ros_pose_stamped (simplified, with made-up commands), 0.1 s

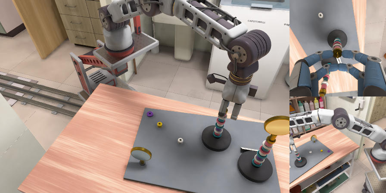R 1026 -61 1034, 1 1 -100, -36 93 1, 18, tips 19 -17 130, 18 17 130, -18 6 130, -18 -6 130. Base. Camera 1229 -546 1607, -57 41 -71, 64 76 -7
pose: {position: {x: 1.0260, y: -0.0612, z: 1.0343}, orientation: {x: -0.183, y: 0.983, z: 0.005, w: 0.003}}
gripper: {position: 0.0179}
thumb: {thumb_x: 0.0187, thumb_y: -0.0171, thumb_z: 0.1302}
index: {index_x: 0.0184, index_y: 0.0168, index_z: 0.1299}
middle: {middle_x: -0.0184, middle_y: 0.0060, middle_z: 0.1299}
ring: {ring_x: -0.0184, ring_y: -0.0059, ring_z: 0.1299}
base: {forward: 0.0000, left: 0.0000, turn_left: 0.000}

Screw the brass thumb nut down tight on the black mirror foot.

pose: {position: {x: 1.0267, y: -0.0705, z: 1.0323}, orientation: {x: 0.060, y: 0.998, z: 0.004, w: 0.004}}
gripper: {position: 0.0029}
thumb: {thumb_x: 0.0187, thumb_y: -0.0122, thumb_z: 0.1294}
index: {index_x: 0.0184, index_y: 0.0107, index_z: 0.1287}
middle: {middle_x: -0.0184, middle_y: 0.0031, middle_z: 0.1280}
ring: {ring_x: -0.0184, ring_y: -0.0030, ring_z: 0.1280}
base: {forward: -0.0002, left: -0.0001, turn_left: 0.000}
